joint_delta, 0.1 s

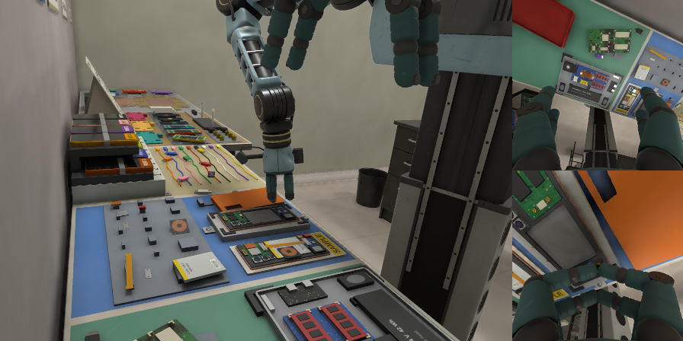R joints 33 86 -100 135 -139 48 23, 153 -269 33, -11 13 -99, -75 -67 0, 0, tips 19 -8 109, 19 9 110, -19 5 108, -19 -7 108. L joints 89 19 -76 93 -90 104 -16, 448 22 350, 0 0 -100, 0 -100 0, 112, tips 19 66 131, 19 -66 131, -19 -66 131, -19 66 131. Torso joints 809. Base. Camera 726 201 356, -68 -66 -32, -71 70 7

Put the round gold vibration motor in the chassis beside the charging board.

R489485494484482490517499t500504497i500493495m500496497r500504497 B500500500
